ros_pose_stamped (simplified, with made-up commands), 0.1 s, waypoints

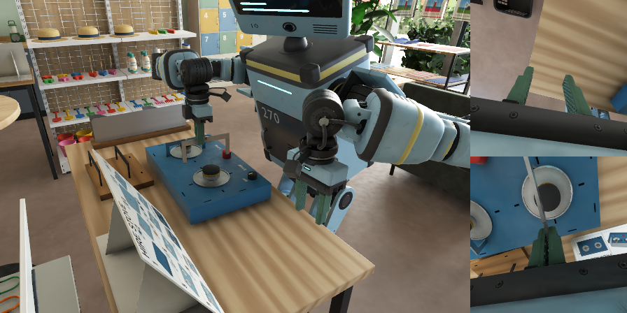R 374 -45 205, 0 1 -100, 10 100 1, 3. L 340 403 216, 0 1 -100, 6 -100 -1, 46. Base. Camera 745 779 614, -46 -76 -46, -86 52 0
right_pose: {position: {x: 0.3735, y: -0.0452, z: 0.2050}, orientation: {x: 0.048, y: 0.999, z: 0.003, w: 0.002}}
right_gripper: {position: 0.0032}
left_pose: {position: {x: 0.3404, y: 0.4034, z: 0.2158}, orientation: {x: -0.999, y: -0.032, z: 0.001, w: 0.005}}
left_gripper: {position: 0.0457}
base: {forward: 0.0000, left: 0.0000, turn_left: 0.000}

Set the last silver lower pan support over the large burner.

right_pose: {position: {x: 0.3625, y: -0.0321, z: 0.1715}, orientation: {x: 0.043, y: 0.999, z: 0.005, w: 0.000}}
right_gripper: {position: 0.0002}
left_pose: {position: {x: 0.3403, y: 0.4031, z: 0.2157}, orientation: {x: -1.000, y: -0.025, z: 0.000, w: 0.007}}
base: {forward: 0.0003, left: 0.0006, turn_left: 0.000}
